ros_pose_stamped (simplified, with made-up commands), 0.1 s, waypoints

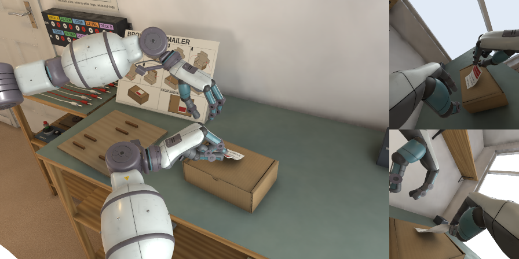R 626 -170 148, 57 -53 -62, 45 -43 78, 0, tips 22 47 153, 26 63 155, 9 56 78. L 741 -47 165, 4 -18 -98, -16 97 -18, 30, tips 21 -32 153, 30 -83 154, 6 -83 154. Base. Camera 56 -500 710, 66 47 -59, 54 -84 -6
right_pose: {position: {x: 0.6264, y: -0.1695, z: 0.1477}, orientation: {x: 0.826, y: 0.359, z: 0.175, w: 0.398}}
right_gripper: {position: 0.0000}
right_thumb: {thumb_x: 0.0219, thumb_y: 0.0467, thumb_z: 0.1527}
right_index: {index_x: 0.0256, index_y: 0.0628, index_z: 0.1546}
right_middle: {middle_x: 0.0089, middle_y: 0.0562, middle_z: 0.0781}
left_pose: {position: {x: 0.7415, y: -0.0473, z: 0.1649}, orientation: {x: -0.082, y: 0.992, z: -0.091, w: 0.011}}
left_gripper: {position: 0.0301}
left_thumb: {thumb_x: 0.0213, thumb_y: -0.0325, thumb_z: 0.1530}
left_index: {index_x: 0.0296, index_y: -0.0832, index_z: 0.1544}
left_middle: {middle_x: 0.0059, middle_y: -0.0828, middle_z: 0.1543}
base: {forward: 0.0000, left: 0.0000, turn_left: 0.000}

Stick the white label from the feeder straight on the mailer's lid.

right_pose: {position: {x: 0.6255, y: -0.1697, z: 0.1466}, orientation: {x: 0.829, y: 0.356, z: 0.173, w: 0.396}}
right_gripper: {position: 0.0003}
right_thumb: {thumb_x: 0.0245, thumb_y: 0.0543, thumb_z: 0.1507}
right_index: {index_x: 0.0265, index_y: 0.0568, index_z: 0.1524}
right_middle: {middle_x: 0.0089, middle_y: 0.0563, middle_z: 0.0780}
left_pose: {position: {x: 0.7414, y: -0.0473, z: 0.1648}, orientation: {x: -0.074, y: 0.993, z: -0.091, w: 0.009}}
left_gripper: {position: 0.0302}
left_thumb: {thumb_x: 0.0215, thumb_y: -0.0324, thumb_z: 0.1530}
left_middle: {middle_x: 0.0059, middle_y: -0.0829, middle_z: 0.1542}
base: {forward: 0.0003, left: 0.0000, turn_left: 0.000}
